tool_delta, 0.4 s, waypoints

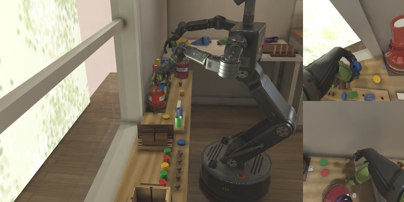R 125 630 2172, -1 99 -11, -79 5 61, 65, tips 15 7 124, 24 87 125, 6 87 125, -10 40 66, -21 40 59. L 33 598 1445, -6 100 0, 98 6 21, 35, tips 15 -20 124, 24 -70 125, 6 -71 126, -10 -42 57, -22 -42 52. Base. Camera 825, -2 44 90, 100 4 0

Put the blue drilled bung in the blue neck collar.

R424516560499505524500t500500500i500500500m500500500l500500500 L573541444502499501485t501482496i499509498m500509497r500498499l500500499 B500500500
